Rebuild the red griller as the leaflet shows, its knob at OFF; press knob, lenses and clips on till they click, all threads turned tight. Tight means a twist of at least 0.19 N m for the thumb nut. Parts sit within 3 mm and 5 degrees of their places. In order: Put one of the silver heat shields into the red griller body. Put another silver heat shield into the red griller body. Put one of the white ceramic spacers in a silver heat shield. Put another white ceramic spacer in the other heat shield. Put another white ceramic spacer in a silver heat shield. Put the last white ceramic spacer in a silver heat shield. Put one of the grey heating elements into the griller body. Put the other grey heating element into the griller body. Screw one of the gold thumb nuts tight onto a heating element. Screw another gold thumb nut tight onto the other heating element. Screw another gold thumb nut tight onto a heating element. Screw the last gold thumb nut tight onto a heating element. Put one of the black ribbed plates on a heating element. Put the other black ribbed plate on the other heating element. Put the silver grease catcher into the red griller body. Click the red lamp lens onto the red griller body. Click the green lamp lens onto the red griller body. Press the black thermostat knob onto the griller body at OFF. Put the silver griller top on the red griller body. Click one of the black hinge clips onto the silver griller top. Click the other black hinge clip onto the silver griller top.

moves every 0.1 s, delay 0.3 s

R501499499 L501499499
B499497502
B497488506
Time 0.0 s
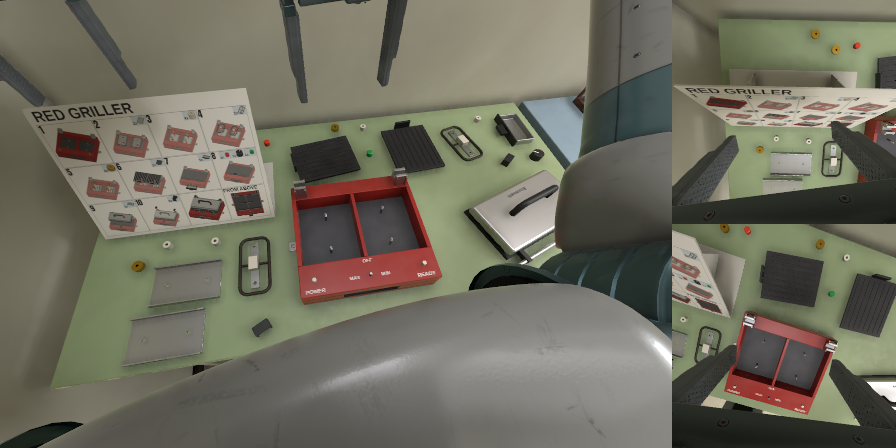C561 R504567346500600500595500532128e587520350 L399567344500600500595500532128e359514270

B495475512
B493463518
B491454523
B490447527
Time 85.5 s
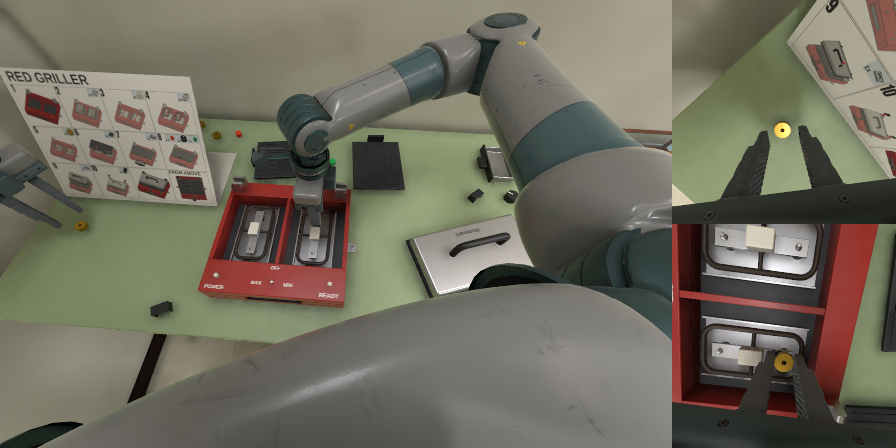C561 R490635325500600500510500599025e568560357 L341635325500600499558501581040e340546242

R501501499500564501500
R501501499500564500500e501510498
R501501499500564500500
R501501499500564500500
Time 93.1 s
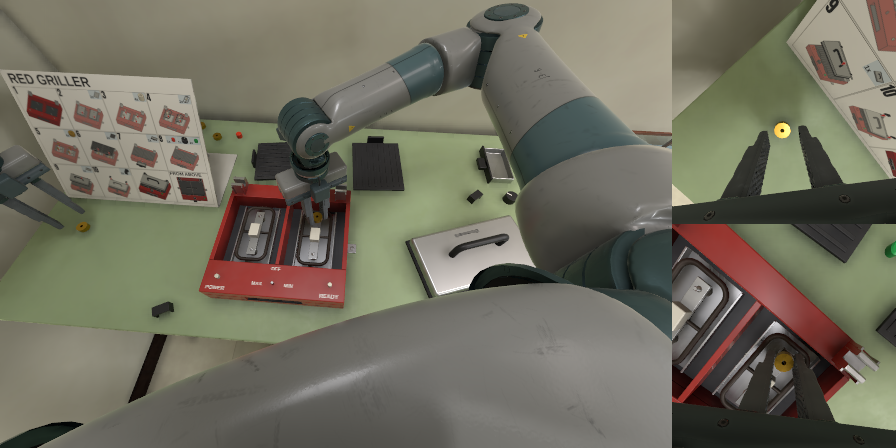C561 R490637325500600500593500537025e567558357 L341636325500600499558501581040e340547242

R501499500500565500500
R501499500500565500500e502509499
R501499500501565500500
R501499500501565500500
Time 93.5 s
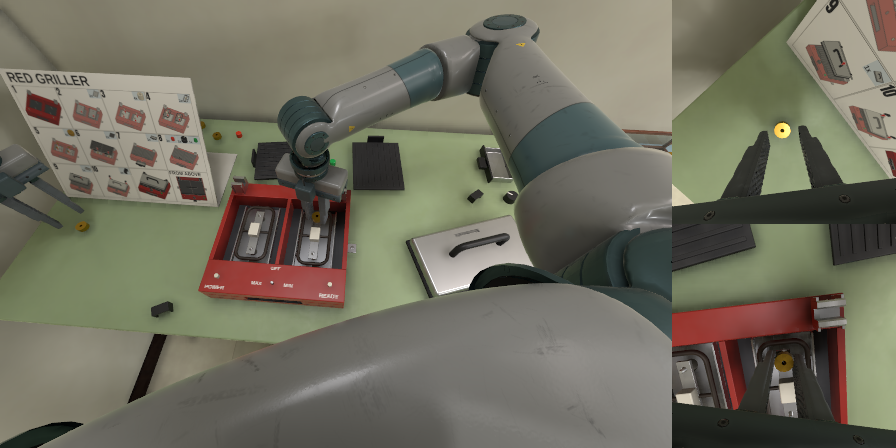C561 R490636325500600500590500457025e568561357 L341636325500600499558501581040e340547242

R501499500500566500500
R501499500500566501500
R501499500501565500500
R501499500501565500500e500510498
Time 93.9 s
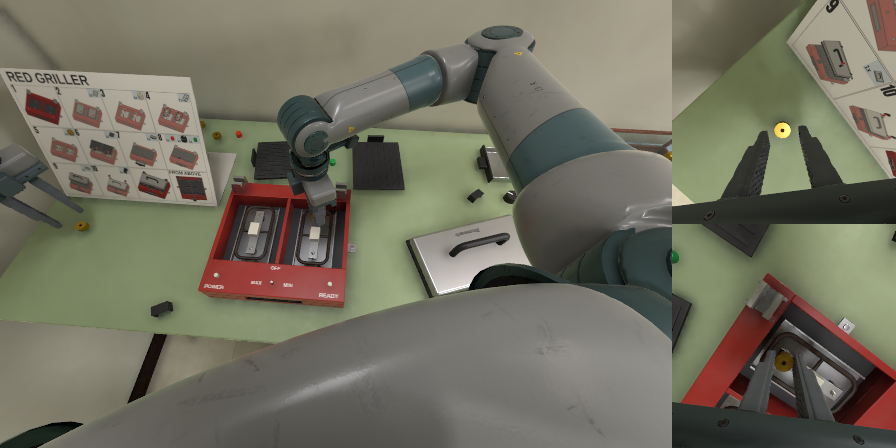C561 R490636325500600500530500405025e568564357 L341635325500600499558501581040e340546242

R501499500500565500500
R501499500501565500500
R501499500501565500500
R501499500501565500500
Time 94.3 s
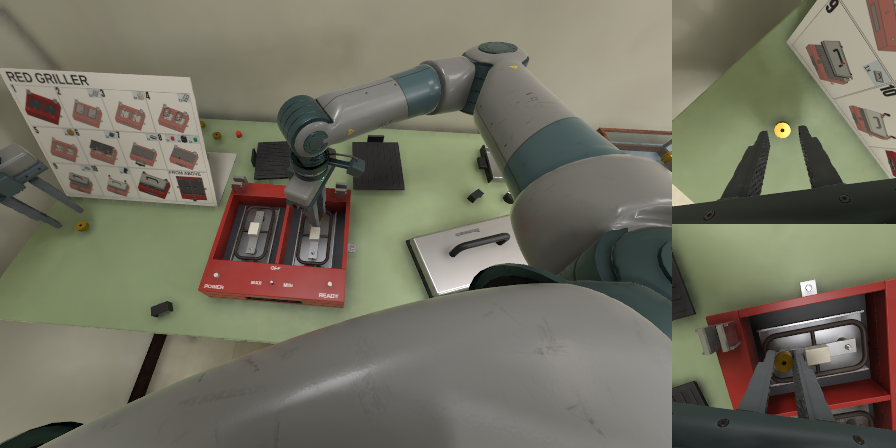C561 R490636325500600500450500413025e569570356 L341635325500600499558501581040e340546242

R501499500501566500500e500513497
R501499500501566500500
R501499500500565500500
R501499500500555500500e499510497
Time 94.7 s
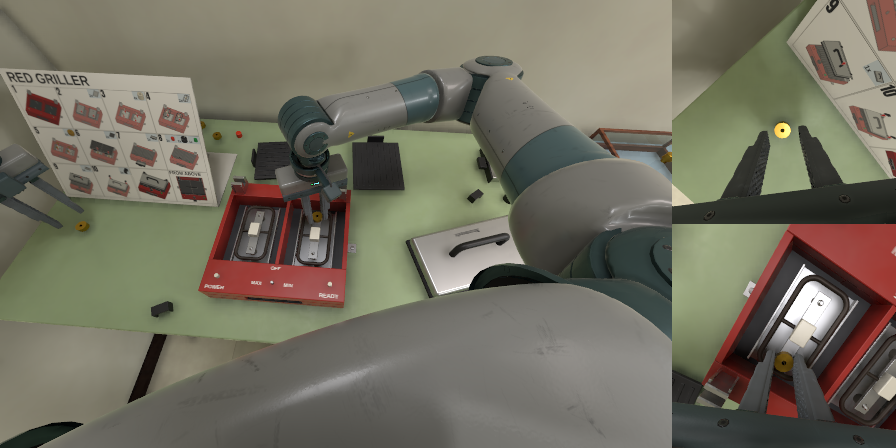C561 R490636325500600500403500478025e569575354 L341635325500600499558501581040e340547242

R501499500500533500500
R501499500501514500500
hold
hold
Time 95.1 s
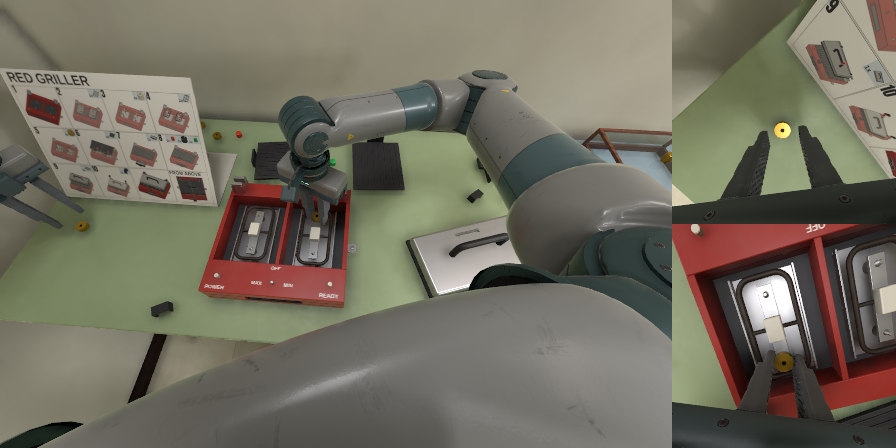C561 R490636325500600500416500554025e569579353 L341635325500600499558501581040e340547242

hold
R501499500500499500510
R501499500500499500505
R501499499
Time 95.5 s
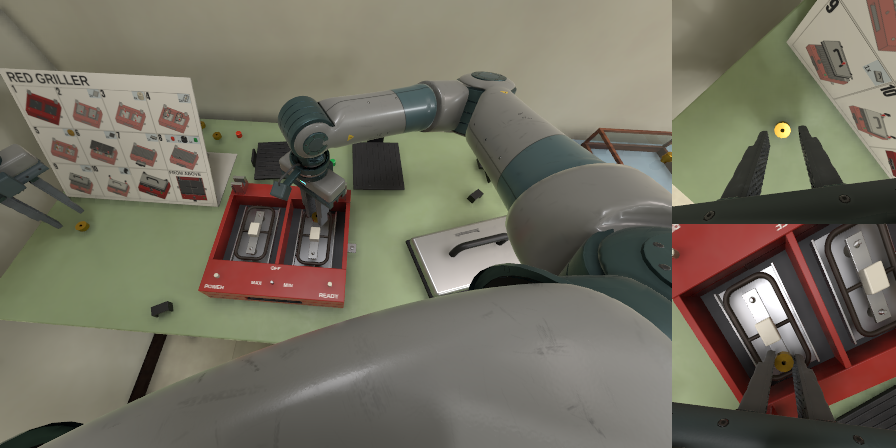C561 R490636325500600500423500564025e569580353 L341635325500600499558501581040e340547242

hold
R501499498500490500500
R501499499500470500500
R501499499500452500500
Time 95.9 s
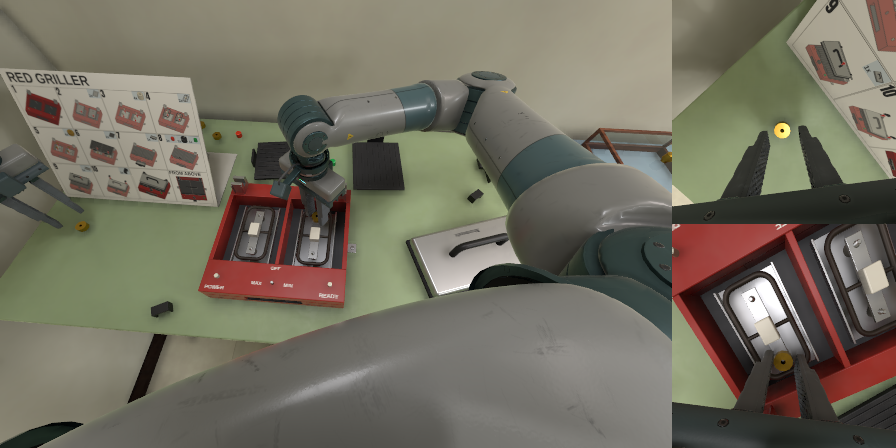C561 R490636325500600500423500564030e569580353 L341635325500600499558501581040e340547242

R501499500500442500500
R502499499500440501500e501486503
R501499499500439501500
R502499499500439500500
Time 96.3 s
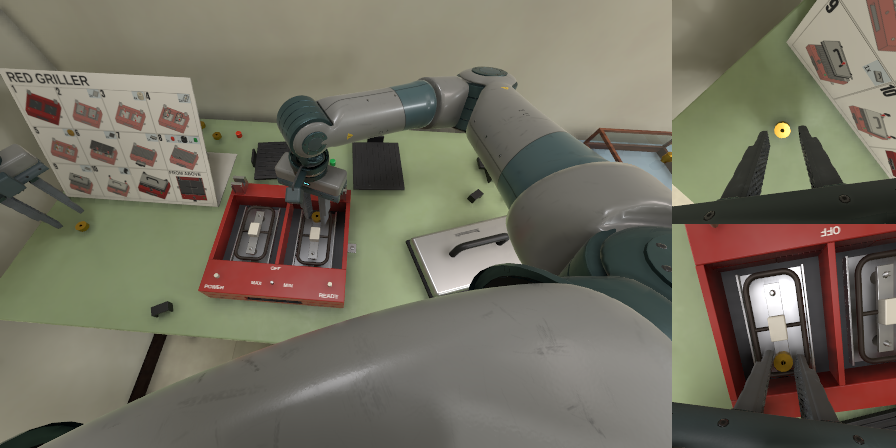C561 R490636325501600500404500529030e569578354 L341635325500600499558501581040e340547242

R501500499500439500500
R501500500500439500500e500487503
R501499500500439500500
R501499499500439500500
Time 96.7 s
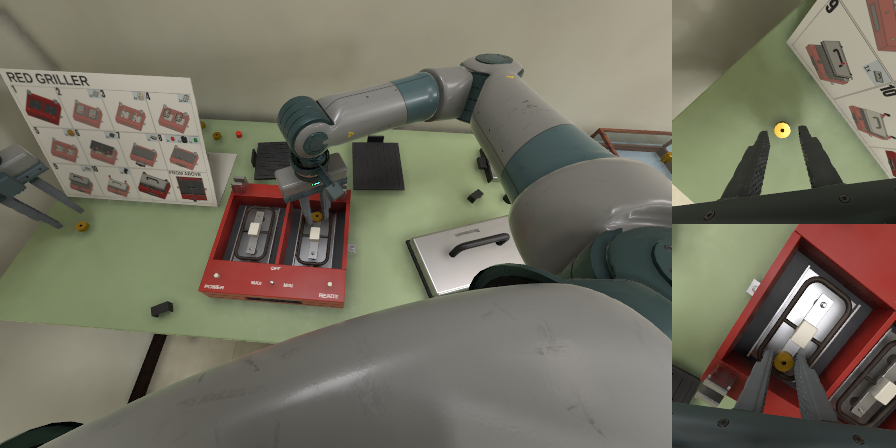C561 R490636325500600500411500454030e569573355 L341635325500600499558501581040e340547242

R501499499500439500500
R501499499499439500500
R501499500499439500500e499488502
R501499499500439500500
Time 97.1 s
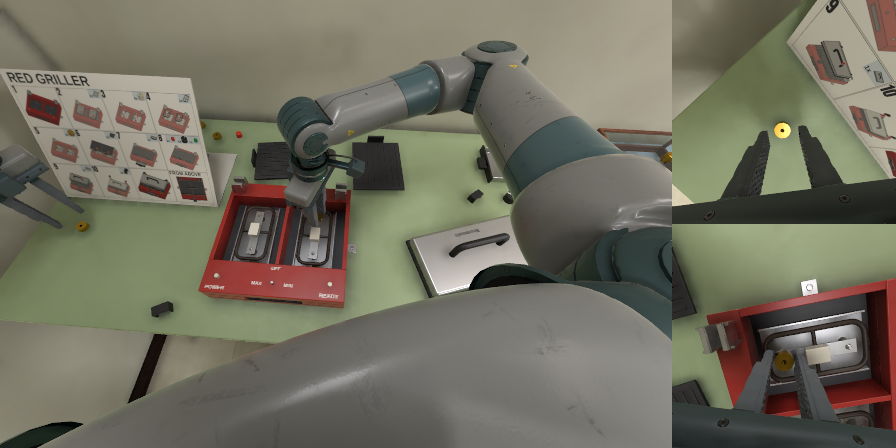C561 R490636325500600501469501405030e569569356 L341636325500600499558501581040e340547242

R502499499500439500500
R501499499500439501500
R501499499500439500500e499488502
R501499500500439500500
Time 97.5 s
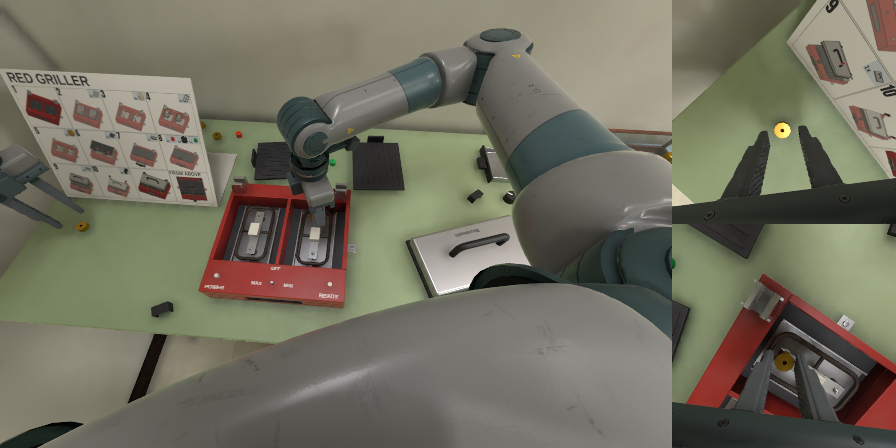C561 R490636325500600500544500410030e568565356 L341636325500600499558501581040e340547242

R501499500500439500500
R501499499500440500500
R502499499500440500500
R502499499500439500500e497488501
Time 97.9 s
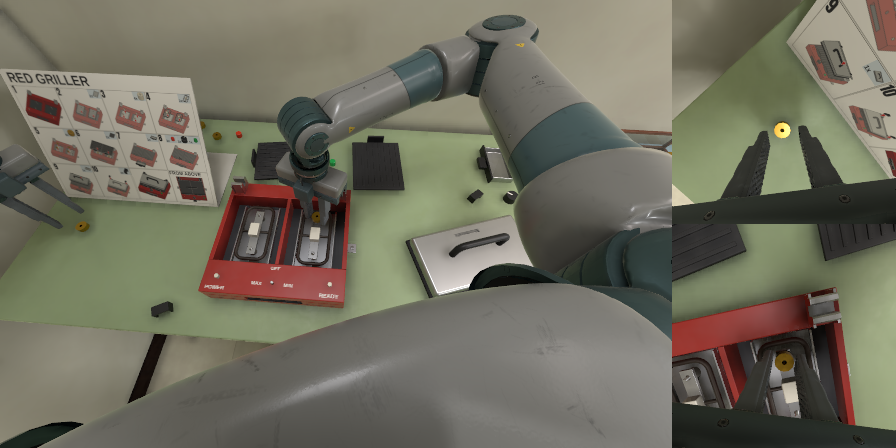C561 R490636325500600501594500466030e568561357 L341636325500600499558501581040e340547242

R501499499500439500500
R501499499500439500500
R501499500500439500500
R502500500500439500500
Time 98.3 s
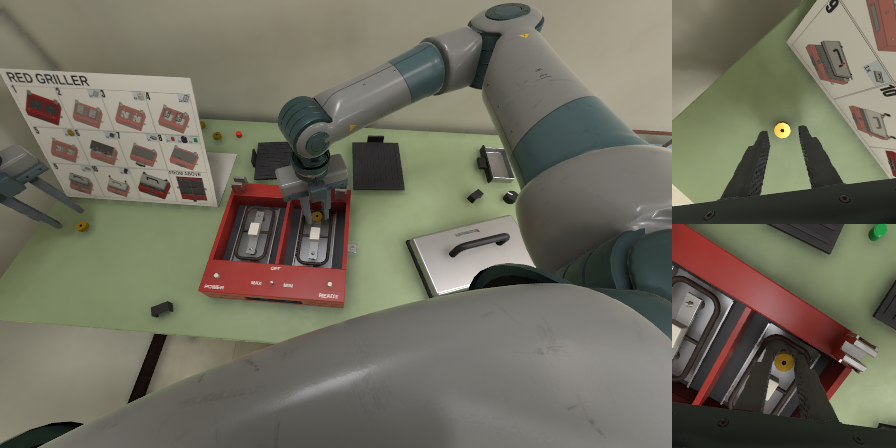C561 R490636325500600500591500541030e568557358 L341635325500600499558501581040e340546242

R501500500500439500500e497488501
R501499499500449500500
R501499499500469500500
hold
